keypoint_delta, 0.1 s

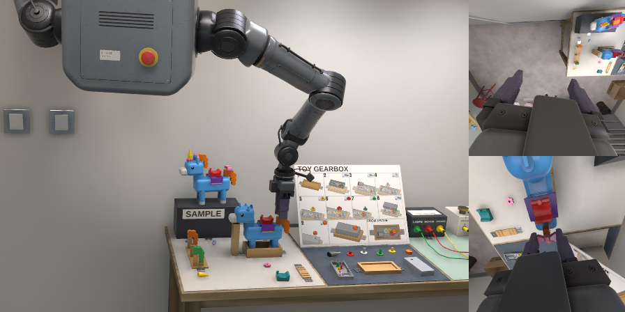R 199 692 1945, 0 100 0, -21 0 98, 37. L -356 247 1919, 0 100 0, 100 0 -3, 94. Base. Camera 838, 1 25 97, 100 -6 0

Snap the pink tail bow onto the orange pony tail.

R500501500498500510502500490 L500500500
